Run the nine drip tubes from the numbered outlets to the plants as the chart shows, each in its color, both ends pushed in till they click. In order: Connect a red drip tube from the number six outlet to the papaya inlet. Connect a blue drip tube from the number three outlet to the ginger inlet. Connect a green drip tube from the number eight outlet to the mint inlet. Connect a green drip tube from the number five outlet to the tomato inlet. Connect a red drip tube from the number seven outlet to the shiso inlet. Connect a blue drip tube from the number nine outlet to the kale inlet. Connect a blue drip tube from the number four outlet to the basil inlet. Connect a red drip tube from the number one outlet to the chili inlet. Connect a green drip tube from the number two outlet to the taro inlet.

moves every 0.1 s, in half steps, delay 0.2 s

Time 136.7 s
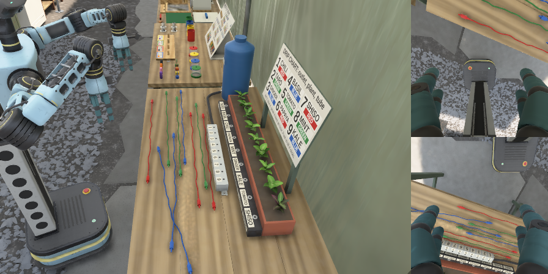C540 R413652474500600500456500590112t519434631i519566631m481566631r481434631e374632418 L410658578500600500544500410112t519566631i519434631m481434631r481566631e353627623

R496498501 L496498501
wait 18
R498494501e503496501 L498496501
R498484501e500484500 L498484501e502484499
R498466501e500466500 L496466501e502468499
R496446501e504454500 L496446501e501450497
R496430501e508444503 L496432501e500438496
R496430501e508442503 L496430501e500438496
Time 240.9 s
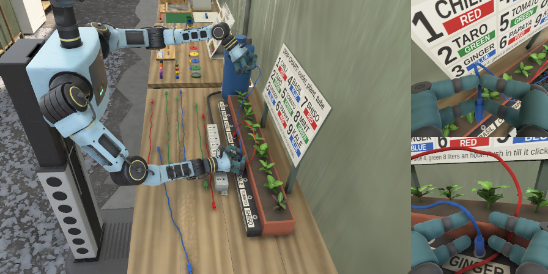C540 R548712481594500533533500406022t519481609i519519609m481519609r481480610e444673421 L556653555567566466449507414000t519507609i519492609m481488609r481512609e446633588

R482496492m500505500 L522504434478520487500
R477494490 L522510412468528482500
R474490488r500498500 L515524398455534478500
R475482490e484506470 L499540391446536476500
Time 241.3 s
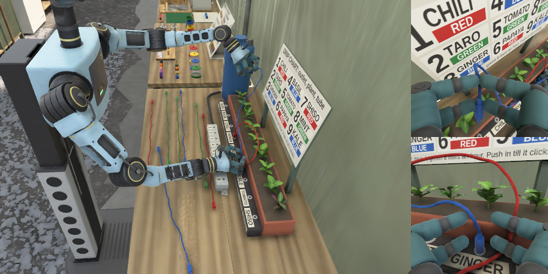C540 R546711480594500533533499406027t519478609i519522609m481523609r481477609e442674419 L559653547566560455442502418000t519507609i519492609m481488609r481512609e448635584

R473470491e480506465 L477562393438532472500
R468456489r500500499e476506458 L452584403435522469500
R459438481m500499500 L428604418441504469500
R447428473t500505500i500495500m500495500r500505500 L409616436451482472500
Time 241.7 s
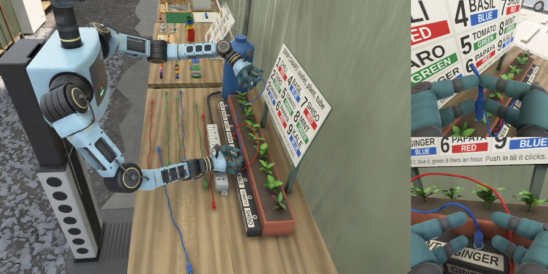C540 R542708479594500533533499406028t519478609i519522609m481524609r481476609e439676413 L558661529562534429428488432000t519507609i519492609m481488609r481512609e447648576

R441424462 L401618454465462475500
R441424456t500505500m500495500r500505500 L401610469480446480500e356616475
R447438456t500501500i500499500m500499500r500501500 L409598481493436481500e367588477
R459452460t500502499i500497498m500496498r500504498 L420586487503432484500e388562480
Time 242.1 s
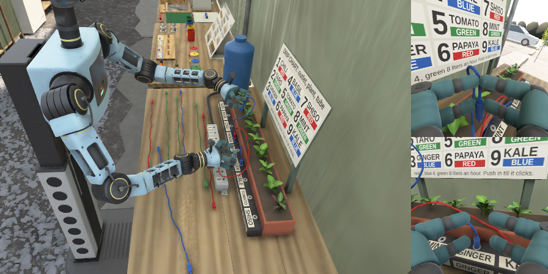C540 R534697474594500533533499406019t519483609i519517609m481520609r481481609e431676403 L545678521574509434436483425000t519507609i519492609m481488609r481512609e429670572

R477472472t500501500i500499500m500497500r500502500 L428576491509428484500e411546474
Rt500502499i500498499m500498499r500502499 L434568495511428483500e425542455
R495494493t500500501i500501501m500499501r500500501 L438562495514428482500e439540435
L443556496514434482500
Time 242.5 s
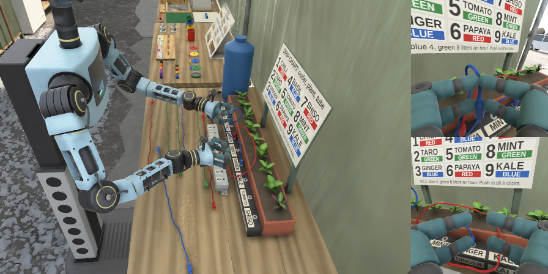C540 R529692469594500533533499406015t519484609i519516608m481517608r481484608e427675396 L535691520594504465466489407000t519506609i519493609m481488609r481512609e413678569

Ri500501501 L445552497513448482500
L450550498510464486500
L455546500
L464540501502490495500
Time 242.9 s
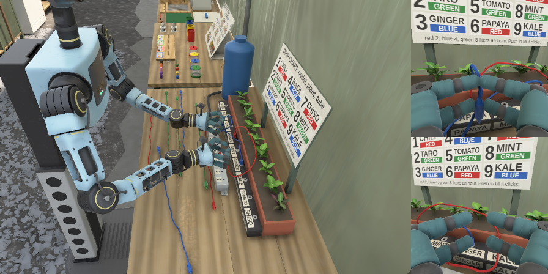C540 R529691468594500533533500406016t519484609i519517609m481516609r481483609e426675395 L527700520600497494494498400000t519506609i519493609m481488609r481512609e407683560

L475528501
hold
hold
hold
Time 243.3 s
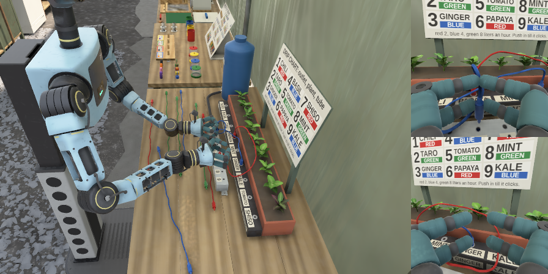C540 R529691469594500533533500406017t519484609i519517609m481516609r481483609e426675396 L522705521600495499499499400000t519506609i519493609m481488609r481512609e405683559

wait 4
R499498503
hold
hold
hold
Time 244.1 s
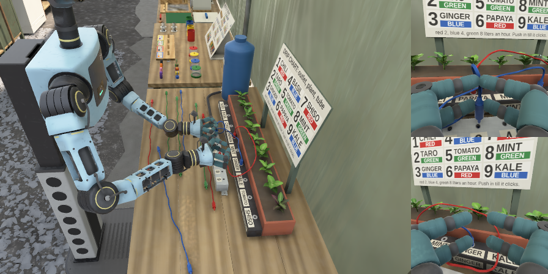C540 R529691469594500533533500406017t519484609i519517609m481516609r481483609e427675396 L522706520600495499499499400000t519506609i519493609m481488609r481512609e405683559

hold
L496504501
L497510503
L497512503
L499510503
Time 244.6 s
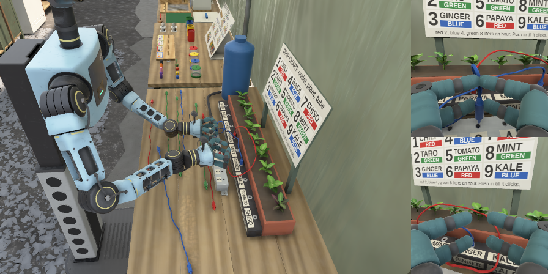C540 R529691469594500533533500406017t519484609i519517609m481516609r481483609e427675396 L522706521600495499499499400000t519506609i519493609m481488609r481512609e405683559

L500510500
L500510500
L500512500
L498510501
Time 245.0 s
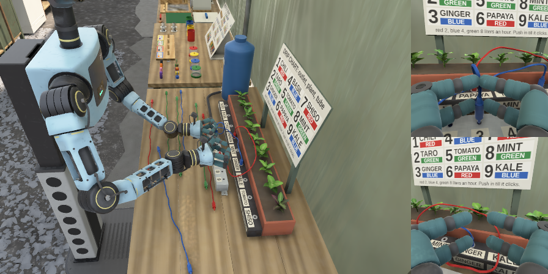C540 R529691469594500533533500406017t519484609i519517609m481516609r481483609e427675396 L522708521600495499499499400000t519506609i519493609m481488609r481512609e406683559

L498508501
hold
hold
R498500501
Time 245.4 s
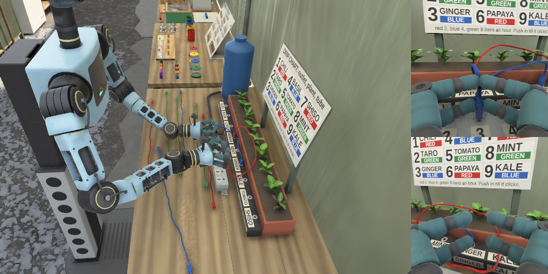C540 R529691469594500533533500406017t519484609i519517609m481516609r481483609e427675396 L522709521600495499499499400000t519506609i519493609m481488609r481512609e407683558

L498502501
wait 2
Lt500494495i500509493m500510493r500490493
L498502501t500490492i500514488m500515488r500485488
L498504501t500489491i500516486m500517486r500483486
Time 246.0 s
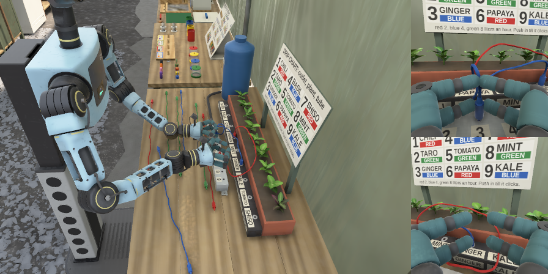C540 R529691469594500533533500406017t519484609i519517609m481516609r481483609e427675396 L523710521600495499499499400000t519506609i519493609m481488609r481512609e407683558

L498506501
L498510501
L498514501
L498516501
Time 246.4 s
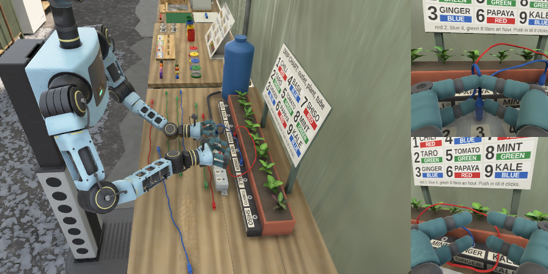C540 R529691469594500533533500406017t519484609i519517609m481516609r481483609e427675396 L523710521600495499499499400000t519505608i519494608m481489608r481511609e407683558

L498518501
hold
L496510501
hold
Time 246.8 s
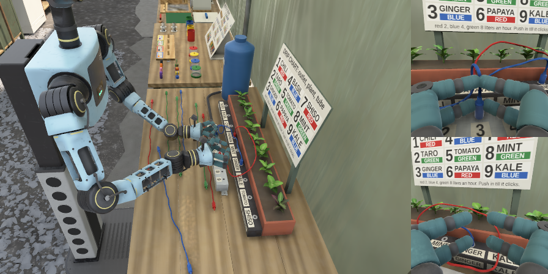C540 R529691469594500533533500406017t519484609i519517609m481516609r481483609e427675396 L523711521600495499499499400000t519505608i519494608m481489608r481511609e408683558

hold
L496502501
L496496501
hold
hold
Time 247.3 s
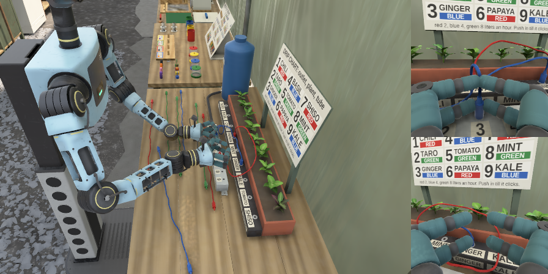C540 R529691469594500533533500406017t519484609i519517609m481516609r481483609e427675396 L523711521600495499499499400000t519505608i519494608m481489608r481511609e408683558

L496496500
hold
hold
hold
Lt500492493i500513489m500515488r500485488
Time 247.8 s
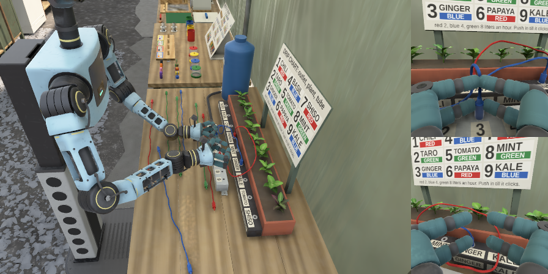C540 R529691469594500533533500406017t519484609i519517609m481516609r481483609e427675396 L523711521600495499499499400000t519505608i519494608m481489608r481511609e407683558

Lt500500497i500504495m500507494r500493494
Lt500509500i500493500m500497499r500502499
Lt500510501i500488501m500494500r500506500
Lt500511502i500487502m500494501r500506501
Lt500506501i500492501m500495501r500505501
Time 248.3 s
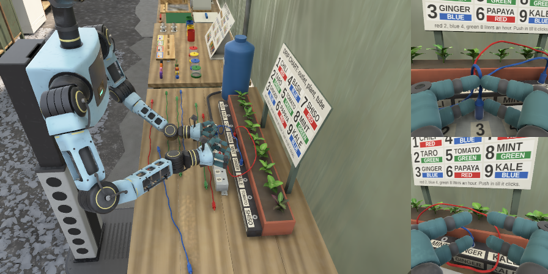C540 R529691469594500533533500406017t519484609i519517609m481516609r481483609e427675396 L522711521600495499499499400007t519512608i519489608m481486608r481514608e407683558

Li500497500m500498500r500502500
Lt500499500
L492498501t500499500i500501500
L481494501
L471484502
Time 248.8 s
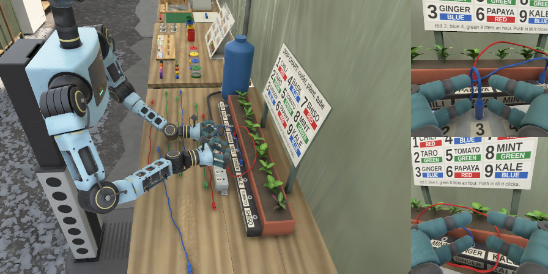C540 R529691469594500533533500406017t519484609i519517609m481516609r481483609e427675396 L522711521600495499499499400020t519518609i519482609m481482609r481518609e407683558

L465468503
R491494499 L462454502t500499499i500502499m500502499r500498499
R480486499 L462448502t500497498i500504498m500504498r500496498
R468480499499492503500 L461450504501506502500t500499500i500501500m500501500r500499500
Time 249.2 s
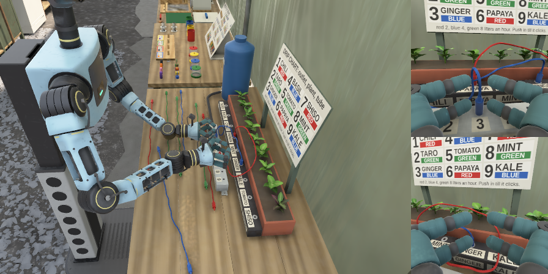C540 R529691469594500533533500406017t519484609i519517609m481516609r481483609e426675396 L518708521600496499499499400019t519517609i519482609m481482609r481518609e402683560

R460476500496480506500 L460452509503518507500m500500501r500500501e453486546
R456476502491464510500 L462454512503532514500t500501501e455476568
R452478503487450511500 L462456519505544519500i500499501e465462594
R449478506483440513500 L464456522506552521500
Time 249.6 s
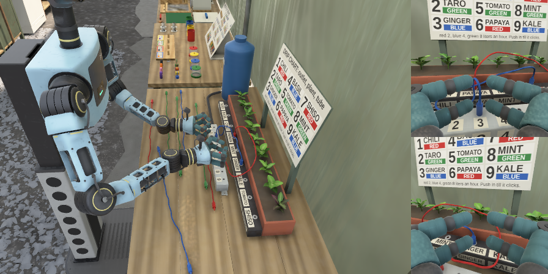C540 R525689469593502538538499407017t519484609i519517609m481516609r481483609e425672390 L513701522600498494494500400015t519516609i519484608m481484608r481516608e394682565

R447480507482434513500 L463458527507560523500
R443484509477430513500 L461460534508562522500
R442488509475428512500 L461464545510564522500
R440492510472426511500 L461470555512564521500
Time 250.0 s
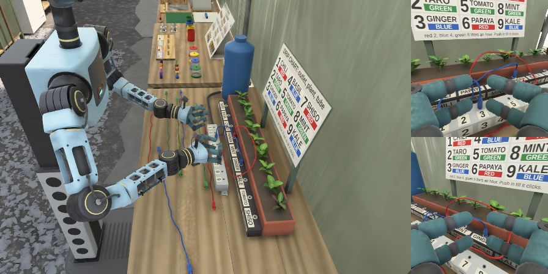C540 R517686470577512563564495423017t519484609i519517609m481516609r481483609e428660377 L507695524594510468468501405016t519516609i519484609m481484609r481516609e393671585

R438496511469428509500 L461476566516564520500
R435500510465428509500 L460482575518564519500
R433506510462430508500 L459488584522562517500
R433512510457434506500 L457492595525560516500
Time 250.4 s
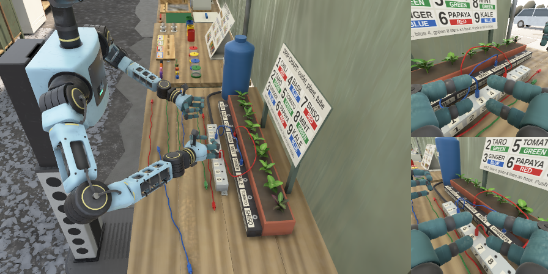C540 R507685473548526584588490453016t519484609i519517609m481516609r481483609e432649372 L501691532577523440438501421017t519516609i519484609m481483609r481516609e394655601

R433518510452438503500 L455498607530558517500
R434526512445444502500 L451506619535556514500
R435532514438450500500 L447514631539552513500e520434529
R437542513433458498500 L443522639545548513500
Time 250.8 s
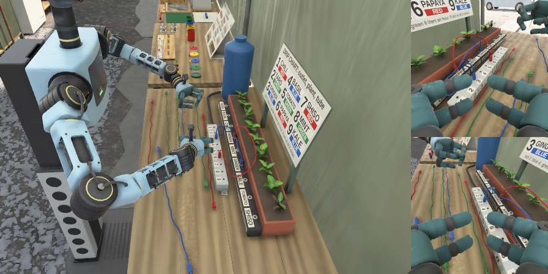C540 R496687475517546587598486488016t519484609i519517609m481516609r481483609e439643372 L494690545552538424417504445017t519516609i519484609m481483609r481516609e394645606

R441548514428466497500e564482540 L439530645551544511500
R447554513428476495500e568488551 L437538646556538511500
R456558514428486495500 L436548646560532512500
R464562513430496496500 L435556644564524510500
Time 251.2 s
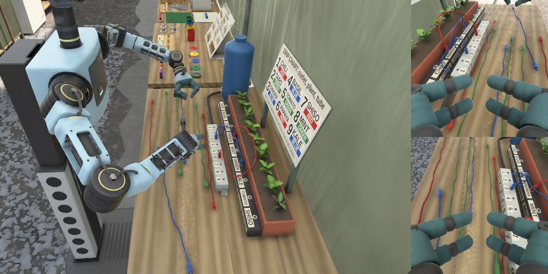C540 R486695477500573569598486515017t519484609i519517609m481516609r481483609e447640377 L485694566530558424405509469017t519516609i519484609m481483609r481516609e396635610

R471566513435504497500 L436562642568520511500
R476570511440508499500 L440570634573514511500
R483574511449510500500 L445578626575510512500
R488572509458510501500 L453578608573506513500
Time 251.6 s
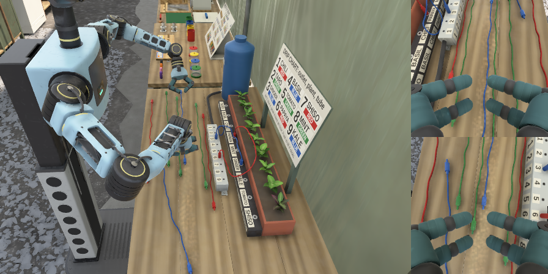C540 R481705479499592539597492522016t519484609i519517609m481516609r481483609e457642388 L475704588517581444402512486017t519516609i519484609m481483609r481516609e396627612

R494566507471510502500 L464574586569502512500
R498558505480510503500 L477564562559500510500
R501548502 L488552543548498509500
R503538501493504503500 L497542525539498507500
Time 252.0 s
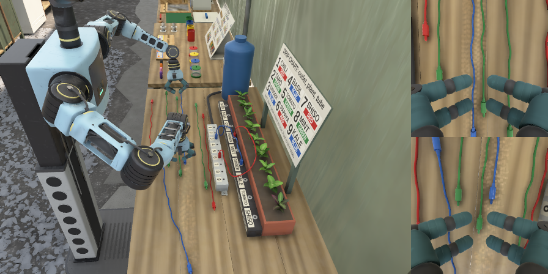C540 R479716480499598518598497518016t519484609i519517609m481516609r481483609e461646399 L468716604510596476401508494017t519516609i519484609m481483609r481516609e396626612

R502528499496504501500 L501530515530496506500
R502518499 L503520507520496503500
L501512504513498501500
hold
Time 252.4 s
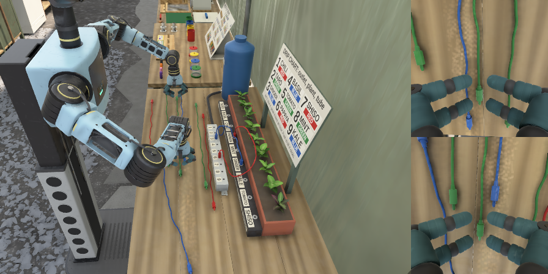C540 R480723481498599513599500515016t519484609i519517609m481516609r481483609e462648402 L467723609506600495400505494017t519516609i519484609m481483609r481516609e396632611

hold
hold
hold
hold
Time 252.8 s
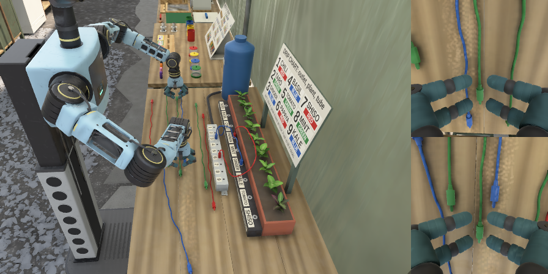C540 R480723481498599513599500515016t519484609i519517609m481516609r481483609e462649402 L468724609505600499400505494017t519516609i519484609m481483609r481516609e396634610

hold
hold
R499500496
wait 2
R499524498488506496500 L499518503499496503500
R501544497476510494500e512512549 L500538504500494504500
R500554500476510492500 L500550504498494505500
R502548499 L501548502
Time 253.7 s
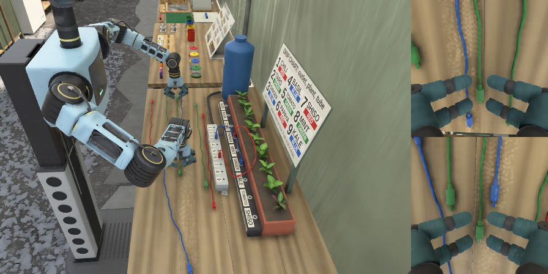C540 R480725480499599511599499514016t519484609i519517609m481516609r481483609e462650404 L468725610505600499400505493017t519516609i519484609m481483609r481516609e397636610

R499534498 L497534499501498502500
R499522496t500505500i500495500m500495500r500505500 L499520496t500495500i500505500m500505500r500495500
R497512497 L497510497
Rt500505500i500496501m500495500r500505500 L499506498t500495500i500505500m500505500r500495500
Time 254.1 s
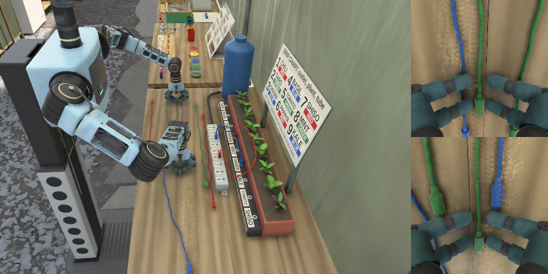C540 R480732480502600502599498510016t519484609i519516609m481516609r481484609e463651409 L468732610502600498400502491016t519516609i519484609m481484609r481516609e398642608

R499506498t500505500i500495500m500499500r500500501 Lt500495500i500505500m500501500r500500501
Rt500505500i500495500m500501500r500499500 Lt500495500i500505500m500499500r500501500
Rt500505500i500495500 Lt500495500i500505500
Rt500505500i500495500 Lt500495500i500505500
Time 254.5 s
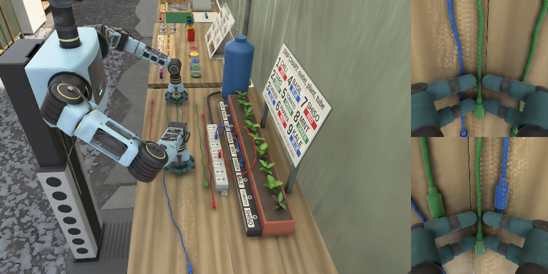C540 R480733480502600501599497510003t519491609i519510609m481513609r481487609e462652409 L468733610503600499400503491003t519509609i519490609m481487609r481513609e399643607

Rt500501500i500499500 Lt500495500i500505500
Rt500502498i500496497m500496498r500504498 L497502499t500499499i500502498m500502499r500498500
R499498498t500504497i500493495m500492496r500507497 L497496499t500497497i500506496m500506497r500495498
R499486498t500505496i500491494m500491495r500508496 L497486499t500495495i500509493m500509495r500492495
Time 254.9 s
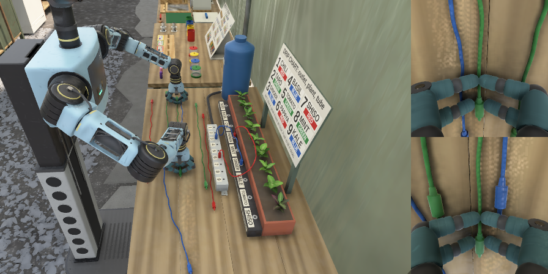C540 R480733480502600502599497510000t519493609i519509610m481514609r481487608e462652409 L468733610503600499400503491000t519506610i519492610m481486609r481513609e399643607

R499464498 L497464497m500509495r500492495
R499446498 L497444497i500509494
R497452497 L497450497
L497468497
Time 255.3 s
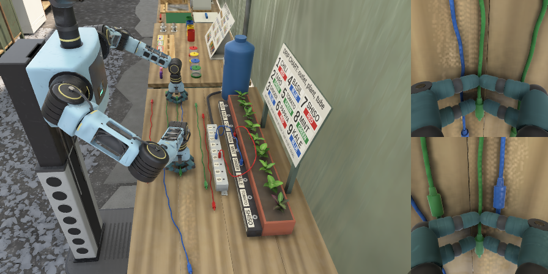C540 R481730480502600502599498510000t519493609i519508609m481511608r481488608e463650408 L468731611502600499400502491000t519506609i519493609m481489608r481512608e398639609

hold
hold
hold
R499498498
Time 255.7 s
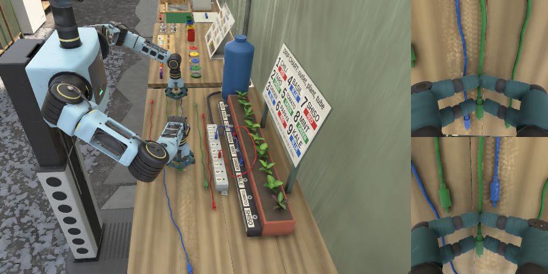C540 R480726480502600502599497510000t519493609i519508609m481511608r481488608e463649407 L468726610503600499400503491000t519506609i519493609m481489608r481512608e397637610

hold
hold
L497496499
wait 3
R499482498505502502500 L499480487494494500500
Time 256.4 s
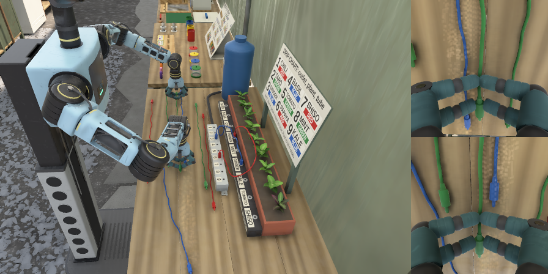C540 R480726480502600502599498510000t519493609i519508609m481511608r481488608e463649407 L468725610503600499400502491000t519506609i519493609m481489608r481512608e397636610

R501464497512506504500 L502462478485488501500
R504436494519512506500 L509434462475478501500
R508416493526516507500e494468445 L515412449464468501500
R515394490531520510500e490460435 L527390434455460500500
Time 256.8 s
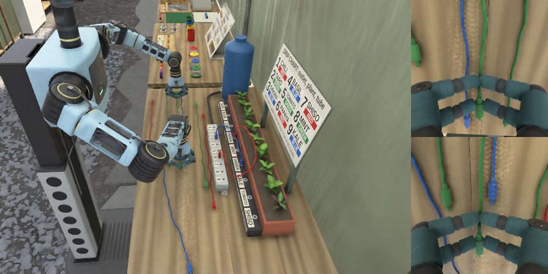C540 R481721480501600506600499508000t519493609i519508609m481511608r481488608e463648404 L468721608502600493401501486000t519506609i519493609m481489608r481512608e397634610

R524380489538524511500e484458429 L535374423447454501500
R533370485544528513500e477460427 L544366417442450500500
R540370483545528513500e471462430 L550364413442448499500
R549370482547530512500 L558368410441448497500
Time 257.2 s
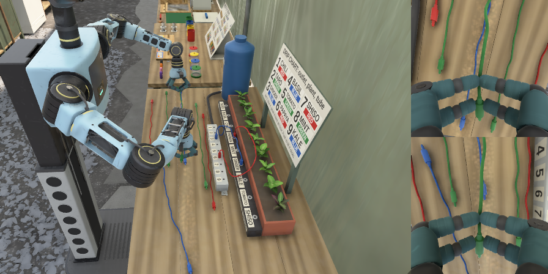C540 R484704479498597524600503496000t519493609i519508609m481511608r481488608e461642394 L473704597507595470407495464000t519506609i519493609m481489608r481512608e397627612

R552372480549530511500 L564370409440448493500
R558378478553530510500 L568374408438448489500
R564382476556530507500 L572378409439448485500
R567386475559530503500 L575384405438450478500
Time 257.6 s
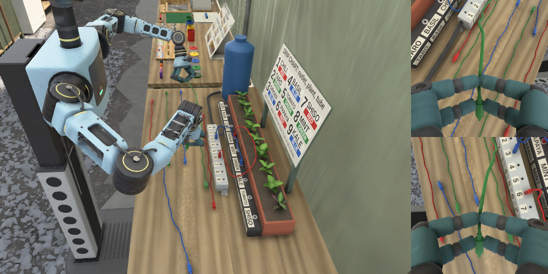C540 R491685477498588548598512482000t519493609i519508609m481511608r481488608e456637383 L483684583521582447419483443000t519506609i519493609m481489608r481512608e397622612

R571392473562532500500 L577390405439452474500
R573398472565532497500 L579398404437454470500
R573406472569532495500 L580408406439456468500
R574416470570530493500 L580416406440458465500
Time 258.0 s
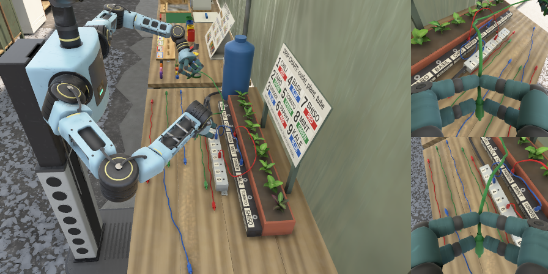C540 R502668474506569572594521472000t519493609i519508609m481511608r481488608e449635376 L495666568544559432433472431000t519506609i519493609m481489608r481512608e396617613

R572426471573532490500 L580426406443460462500
R572438471572534488500 L579436404447462460500
R572448471572536488500 L580448401450464459500
R570464471570542486500e463568510 L580462395457464461500
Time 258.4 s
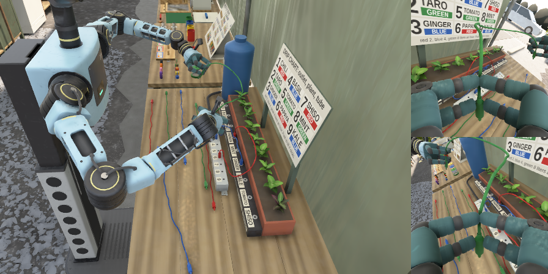C540 R513655471521538590590528467000t519494608i519507609m481511608r481488608e443639373 L508654554567528431442462428000t519506609i519493609m481489608r481512608e398630611

R569480472563548487500 L580474389464464462500
R563500474549556488500 L575488386479466467500
R554514478533560492500 L565500390492466473500e601538455
R539526485516562492500 L551512404506468481500e599510463
